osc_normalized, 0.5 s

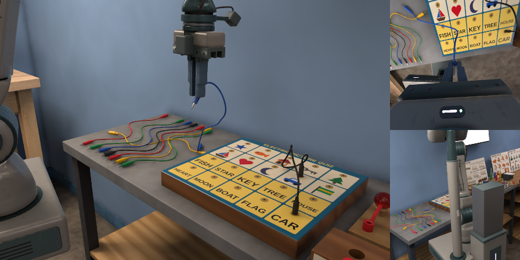R 455 -171 1060, -2 0 -100, 13 -99 -1, 10. Base. Camera 96 -759 1222, 48 81 -34, 86 -51 0

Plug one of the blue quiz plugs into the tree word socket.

[0.330, -0.381, -0.359, 0.051, -0.430, -0.057, 1.00, 0.000, 0.000, 0.000]
